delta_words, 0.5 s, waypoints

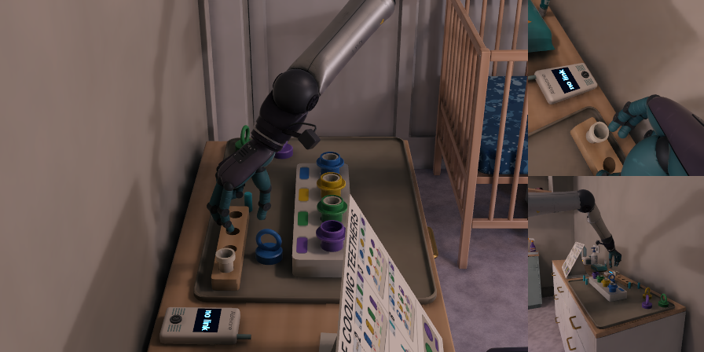R -60 719 1149, 1 100 0, -91 1 -42, 48, tips 15 15 124, 24 78 126, 6 78 125, -10 40 66, -22 39 60. Base. Camera 839, -2 48 87, 100 4 0

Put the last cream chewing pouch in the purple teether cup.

R left 37 down 22 near 23 tipaway 0 open 1t500500500i500500500m500500500r500500500l501500500 B499501500
